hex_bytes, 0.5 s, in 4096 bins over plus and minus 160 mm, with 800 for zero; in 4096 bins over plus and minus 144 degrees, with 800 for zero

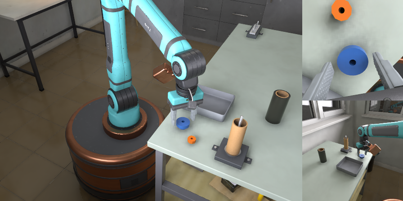R 111 647 709, 0 100 0, -94 0 -33, 64. Camera 686, 0 62 78, 100 1 0

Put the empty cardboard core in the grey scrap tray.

8E377B2E48007FE85763C
